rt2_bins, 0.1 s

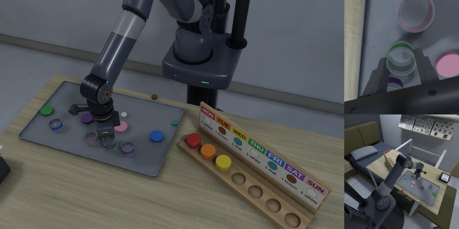R 576 -120 37, 1 0 -100, -84 -54 -1, 40. Base. Camera 1118 302 871, -63 -24 -74, -34 94 -1

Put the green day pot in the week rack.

0 128 128 136 128 128 128 173 128 128 128
